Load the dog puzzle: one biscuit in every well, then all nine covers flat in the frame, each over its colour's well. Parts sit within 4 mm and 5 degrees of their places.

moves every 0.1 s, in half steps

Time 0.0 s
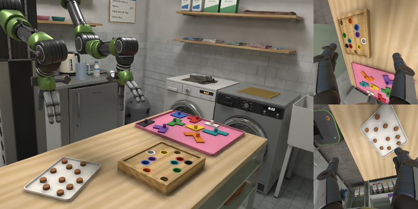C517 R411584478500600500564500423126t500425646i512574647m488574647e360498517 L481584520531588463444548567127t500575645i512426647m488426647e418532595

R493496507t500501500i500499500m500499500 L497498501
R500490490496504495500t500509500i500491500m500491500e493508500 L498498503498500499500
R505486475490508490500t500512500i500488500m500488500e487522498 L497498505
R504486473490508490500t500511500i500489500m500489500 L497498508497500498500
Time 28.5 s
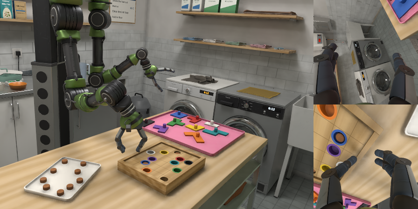C517 R482621492501600500400501497041t500470645i512529646m488529647e416593557 L525590683590544503456590499127t500575645i512426647m488426647e411597687

R305500451
R316502454
R337514458499502502500
R361524465499504502500
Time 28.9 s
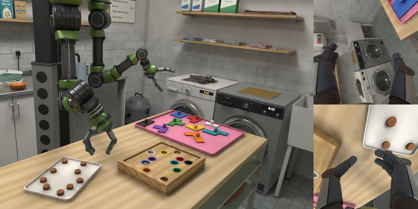C517 R457622486501600500400501497041t500470645i512529646m488529647e406595560 L525590683590544503456590499127t500575645i512426647m488426647e411597687

R394532474
R425536482
R456528489502502501500
R476518496
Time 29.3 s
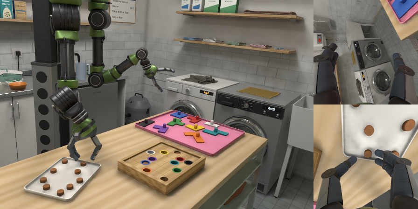C517 R443627482501600500400501499041t500470645i512529646m488529647e403595562 L525590683590544503456590499127t500575645i512426647m488426647e411597687

hold
R494502501
hold
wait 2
R499516502t500503500i500497500m500496500
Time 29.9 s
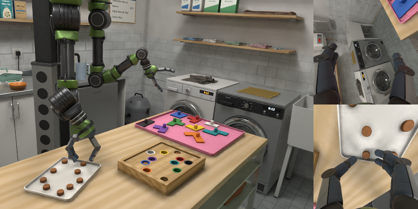C517 R442628482500600500400500499041t500470645i512529646m488529647e403595562 L525590683590544503456590499127t500575645i512426647m488426647e411597687

R497530501497500501500t500511500i500489500m500488500
R497534501i500489500m500488500
R497526501t500511500i500489500m500489500
R499514502500500500500t500506498i500495499m500494498
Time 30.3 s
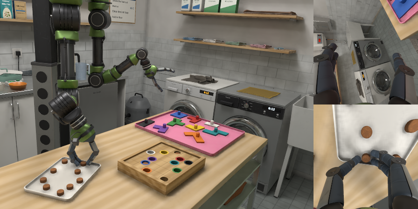C517 R442632482500600499400500499022t500480645i512520646m488519647e402596563 L525590683590544503456590499127t500575645i512426647m488426647e411597687

Rt500502500i500498500m500497500
Rt500504499i500497499m500496499
Rt500514495i500490497m500488497
Rt500523488i500482492m500481492
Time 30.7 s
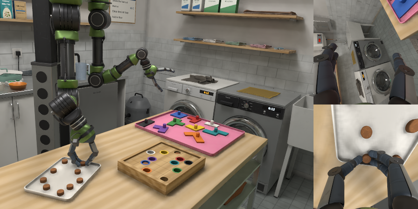C517 R442633482500600500400500499012t500486644i512513645m488516646e402595563 L525590683590544503456590499127t500575645i512426647m488426647e411597687

Rt500521489i500485493m500480491
Rt500514493i500490496m500482493
Rt500513495i500492497m500483494
Rt500514494i500491497m500481493
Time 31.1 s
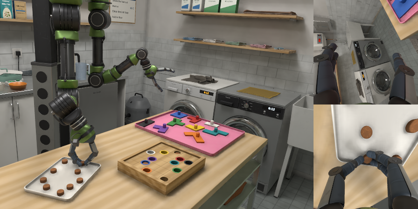C517 R442633482500600500400500499008t500488643i512510644m488516646e402595563 L525590683590544503456590499127t500575645i512426647m488426647e411597687

R499500502m500480492
R499490502m500482493
R503474502
R520448509498492499500t500513495i500493497m500481493
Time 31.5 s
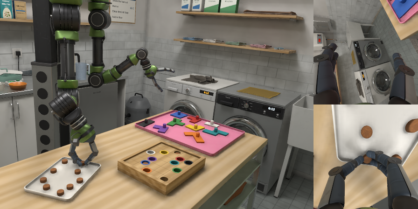C517 R442632482500600500400500499008t500488643i512510644m488516646e403596563 L525590683590544503456590499127t500575645i512426647m488426647e411597687

R546428517498480499500t500512495m500482493
R587432533500462500500
R626450545500446500500t500512496i500494498m500484494
R658472555500432500500t500511496i500495498
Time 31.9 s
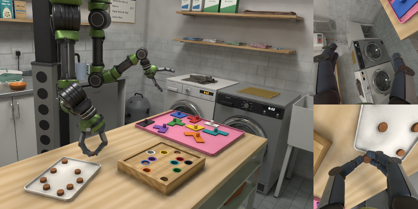C517 R453623486500600499401500483008t500487643i512510644m488516646e406595559 L525590683590544503456590499127t500575645i512426647m488426647e411597687

R677486563501426498500t500510496
R685494566501426498500t500509496i500496498m500487495
R682496567501428498500t500508497i500497499m500488496
R670498563501436498500i500498499m500489496
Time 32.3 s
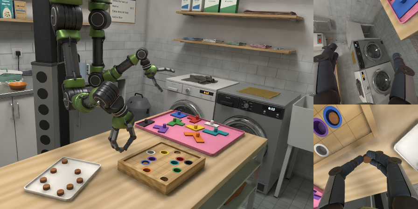C517 R481621495500600499415499447009t500487644i512510645m488516646e417591552 L526590683590544503456590499127t500575645i512426647m488426647e411597687

R651498555501444498500t500507497m500487495
R622500545501456498500t500507498
R591504533501468498500i500498499
R557514522501480498500
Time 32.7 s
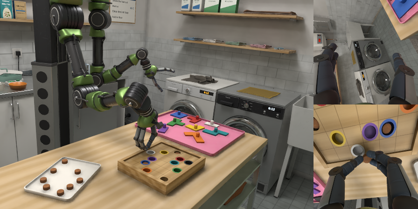C517 R502622502500600500433500426009t500486644i512510645m488515646e430586548 L526590683590544503456590499127t500575645i512426647m488426647e411597687

R531522514499488497500t500507497m500488495
R514522507i500499500m500489496
R505516503t500506498m500490496
Rm500489496
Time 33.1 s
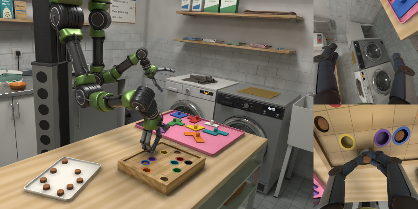C517 R506625504501600500437500423009t500486644i512511645m488515646e432585547 L525590683590544503456590499127t500575645i512426647m488426647e411597687

R499504502500500500500
hold
hold
Rt500506498i500500499m500491497
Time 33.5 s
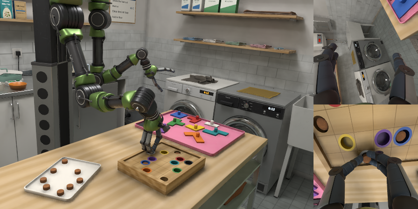C517 R507626504501600500437500423010t500486644i512510645m488515646e432585547 L525590683590544503456590499127t500575645i512426647m488426647e411597687

hold
Rt500505498i500501500
Rt500506498i500499500m500489496
Rt500507497i500498500m500488495
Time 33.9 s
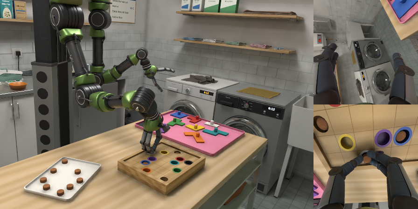C517 R506626504500600500437500423010t500486644i512511644m488515646e432585547 L525590683590544503456590499127t500575645i512426647m488426647e411597687

Rt500508497
Rt500506498m500491497
Rt500502499i500500499m500497499
Rt500499500i500501500m500501500
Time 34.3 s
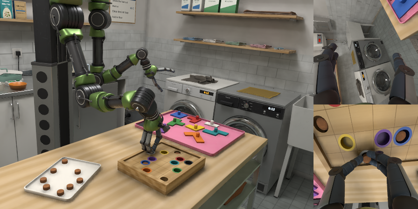C517 R506626504500600500437500423010t500486644i512511645m488515646e432585547 L525590683590544503456590499127t500575645i512426647m488426647e411597687

Rt500498500i500503500m500502500
Rt500497500i500504500m500503500
Rt500496500i500505500m500505500
R499496502t500488500i500514501m500513500
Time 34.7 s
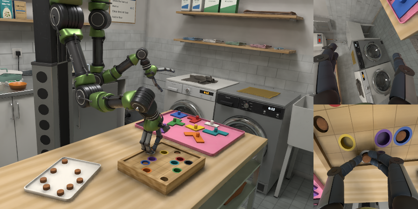C517 R506626504500600500437500423017t500482645i512514645m488518646e432585547 L525590683590544503456590499127t500575645i512426647m488426647e411597687

R498486503t500488501i500513502m500515500
R496476502i500511502m500513500
R485472494500502500500m500503500
R465476483500508500500m500498500
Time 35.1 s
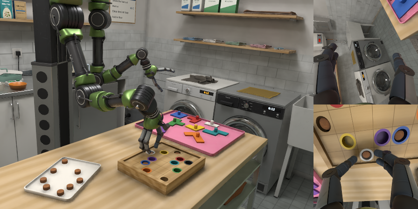C517 R506624504501600500437500423041t500471645i512527647m488532646e432585547 L525590683590544503456590499127t500575645i512426647m488426647e411597687

R428484463500518500500
R393490444500530500500
R360496425500540500500
R339498414500548500500
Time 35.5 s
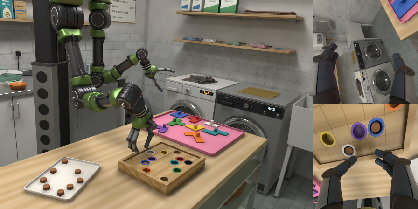C517 R493621496501600500427500432041t500470645i512528647m488529646e425588547 L525590683590544503456590499127t500575645i512426647m488426647e411597687

R326498410500552500500
R323498408499554502500
R328500411499554502500
R336502414499552502500
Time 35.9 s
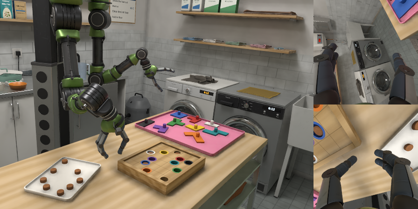C517 R466621482501600500411501455041t500470645i512528647m488529646e413591548 L525590683590544503456590499127t500575645i512426647m488426647e411597687

R355512425499546502500
R376524437501538503500
R406532453501530503500
R433534466499522502500
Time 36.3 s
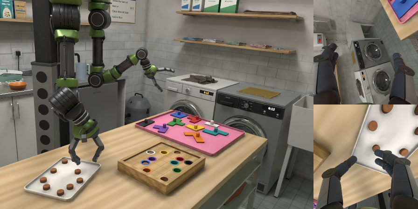C517 R446624471500600500403501476041t500470645i512528647m488529646e407591547 L525590683590544503456590499127t500575645i512426647m488426647e411597687

R460526480
R480518491
hold
hold
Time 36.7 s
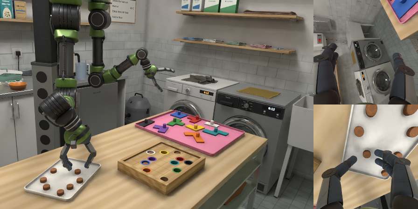C517 R441628468500600500402500481041t500470645i512528647m488529646e405591547 L525590683590544503456590499127t500575645i512426647m488426647e411597687

hold
hold
hold
R499514502t500508500i500491500m500492500
R499528502501500498500t500512500i500487500m500489500
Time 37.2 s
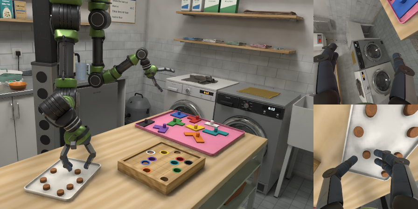C517 R441629468500600500402500481034t500474646i512525647m488526646e405591547 L525590683590544503456590499127t500575645i512426647m488426647e411597687

R499532502t500512500i500487500m500488500
R497524501t500505500i500494500m500494500
Rt500504500i500496500m500495500
Rt500502499i500497499m500499500
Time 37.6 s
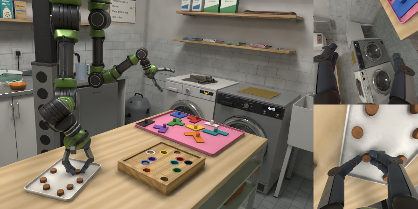C517 R441633468501600500402501481016t500483646i512515647m488517646e405592548 L525590683590544503456590499127t500575645i512426647m488426647e411597687

R498504503t500509497i500493498m500495498
Rt500514494i500488496m500490496
Rt500515494i500488496m500489496
Rt500510496i500491497m500491497
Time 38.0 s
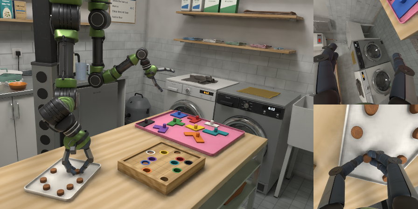C517 R441633468500600500402500481010t500487644i512513646m488515646e405592548 L525590683590544503456590499127t500575645i512426647m488426647e411597687

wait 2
Rt500509497
R499500502
R501490503t500508497i500492497m500492497
R505474503m500493498
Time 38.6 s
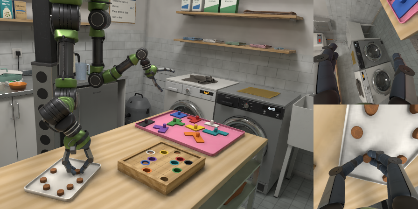C517 R441633468500600500402500481010t500486644i512512646m488515646e405592548 L525590683590544503456590499127t500575645i512426647m488426647e411597687

R525448505500498500500t500507498i500494498m500494498
R553430512500496500500
R597434521500492500500
R636454528500490500500t500507497
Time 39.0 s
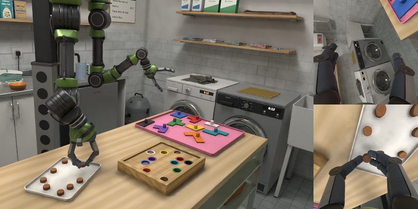C517 R448625469500600500402500480011t500486645i512513646m488515646e408591546 L525590683590544503456590499127t500575645i512426647m488426647e411597687

R668474535500488500500t500506497m500495498
R685488537500488500500t500505498i500495498
R693494540500490500500
R696496540499492497500t500507497i500493497m500494498
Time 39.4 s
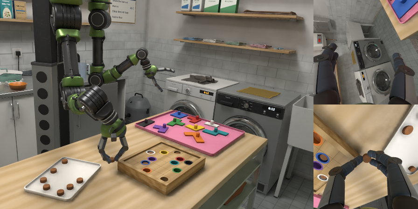C517 R475622474499600500403499474011t500486645i512513646m488515646e418588542 L526590683590544503456590499127t500575645i512426647m488426647e411597687

R696496540499494497500t500508497m500493498
R696496540
R696496540t500509497
R693498540
